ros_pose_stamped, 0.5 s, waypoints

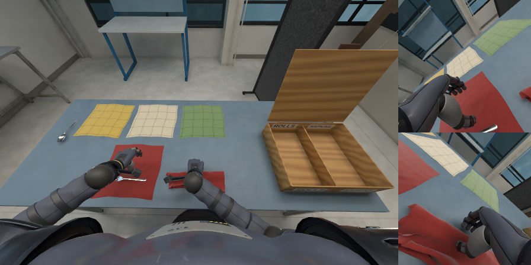R 361 34 28, 0 0 -100, 100 0 0, 33, tips 15 22 124, 21 70 125, 4 71 126, -13 71 122, -28 73 109. L 376 295 113, 10 0 -99, -99 1 -10, 63, tips 15 -8 124, 21 -86 125, 4 -86 125, -12 -86 122, -27 -87 110. Base. Head 0 54. Camera 123 0 715, 58 0 -81, 0 -100 0
right_pose: {position: {x: 0.3605, y: 0.0336, z: 0.0282}, orientation: {x: 0.708, y: 0.706, z: 0.000, w: 0.000}}
right_gripper: {position: 0.0333}
right_thumb: {thumb_x: 0.0149, thumb_y: 0.0223, thumb_z: 0.1242}
right_index: {index_x: 0.0210, index_y: 0.0704, index_z: 0.1253}
right_middle: {middle_x: 0.0039, middle_y: 0.0708, middle_z: 0.1258}
right_ring: {ring_x: -0.0126, ring_y: 0.0713, ring_z: 0.1221}
right_little: {little_x: -0.0277, little_y: 0.0730, little_z: 0.1091}
left_pose: {position: {x: 0.3762, y: 0.2954, z: 0.1129}, orientation: {x: -0.704, y: 0.708, z: -0.036, w: 0.037}}
left_gripper: {position: 0.0629}
left_thumb: {thumb_x: 0.0145, thumb_y: -0.0078, thumb_z: 0.1243}
left_index: {index_x: 0.0210, index_y: -0.0857, index_z: 0.1250}
left_middle: {middle_x: 0.0038, middle_y: -0.0858, middle_z: 0.1252}
left_ring: {ring_x: -0.0124, ring_y: -0.0863, ring_z: 0.1216}
left_little: {little_x: -0.0274, little_y: -0.0870, little_z: 0.1098}
base: {forward: 0.0000, left: 0.0000, turn_left: 0.000}
head: {pan: 0.000, tilt: 0.948}

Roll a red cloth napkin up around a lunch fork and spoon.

right_pose: {position: {x: 0.3519, y: 0.0336, z: 0.0193}, orientation: {x: 0.708, y: 0.706, z: 0.000, w: 0.000}}
right_gripper: {position: 0.0503}
right_thumb: {thumb_x: 0.0148, thumb_y: 0.0123, thumb_z: 0.1242}
right_index: {index_x: 0.0210, index_y: 0.0804, index_z: 0.1253}
right_middle: {middle_x: 0.0039, middle_y: 0.0805, middle_z: 0.1250}
right_ring: {ring_x: -0.0126, ring_y: 0.0810, ring_z: 0.1213}
right_little: {little_x: -0.0278, little_y: 0.0831, little_z: 0.1092}
left_pose: {position: {x: 0.3760, y: 0.2956, z: 0.1128}, orientation: {x: -0.704, y: 0.708, z: -0.036, w: 0.037}}
left_gripper: {position: 0.0630}
left_thumb: {thumb_x: 0.0146, thumb_y: -0.0079, thumb_z: 0.1243}
left_index: {index_x: 0.0210, index_y: -0.0859, index_z: 0.1250}
left_middle: {middle_x: 0.0039, middle_y: -0.0859, middle_z: 0.1252}
left_ring: {ring_x: -0.0124, ring_y: -0.0865, ring_z: 0.1216}
left_little: {little_x: -0.0283, little_y: -0.0906, little_z: 0.1084}
base: {forward: 0.0001, left: 0.0000, turn_left: 0.000}
head: {pan: -0.002, tilt: 0.948}
